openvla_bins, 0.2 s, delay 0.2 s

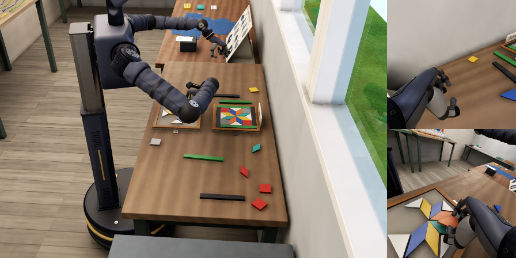R -29 -107 1970, -32 82 48, -35 -57 74, 16, tips 17 25 107, 17 66 108, 6 45 62, -10 42 56, -22 42 51. L 156 -410 2266, 2 96 27, -100 0 7, 19, tips 17 -23 106, 17 -70 108, 6 -44 74, -10 -40 66, -22 -39 59. Base. Camera 1095, 0 -81 -58

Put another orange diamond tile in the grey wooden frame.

111 140 115 129 110 115 0 128 128 128 128 128 128 128 128 128 128 128 128 128 128 128 128 128 128 128 128 128 52 128 128 128 128 128 128 128 128 128 128 128 128 128 128 128 128 128 128
